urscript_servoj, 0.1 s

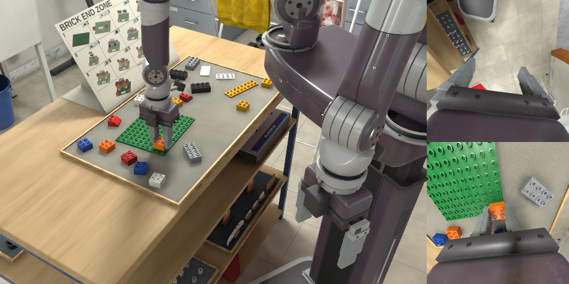R joints 27 44 44 89 -4 4 -59, 345 -334 46, -1 0 -100, -59 81 0, 30. L joints 17 10 22 128 0 20 -17, 317 265 259, 0 0 -100, 0 100 0, 94. Torso joints 888. Base. Camera 713 592 832, -39 -68 -62, -87 49 1
servoj([0.4674, 0.7684, 0.7649, 1.5486, -0.0706, 0.0667, -1.0237]) # right
rq_move(173) # right
servoj([0.2912, 0.1763, 0.3843, 2.2284, 0.0005, 0.3531, -0.2918]) # left
rq_move(0) # left
set_torso([0.888])
set_base([0.000, 0.000, 0.0000])

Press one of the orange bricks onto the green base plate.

servoj([0.4671, 0.7705, 0.7652, 1.5477, -0.0688, 0.0660, -1.0254]) # right
rq_move(198) # right
